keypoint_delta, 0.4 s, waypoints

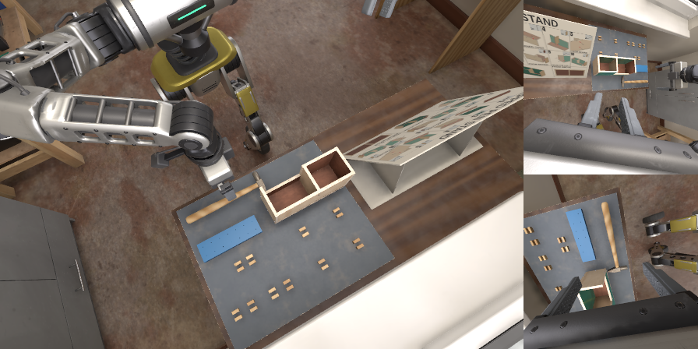R -128 563 209, 0 100 -1, -48 1 88, 107. L 186 359 444, -20 85 -49, -92 -34 -19, 30. Base. Camera 806, -6 94 34, 100 6 0

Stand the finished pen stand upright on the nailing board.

R485496498499501502499499502 L500500500501500500501500500 B500500500
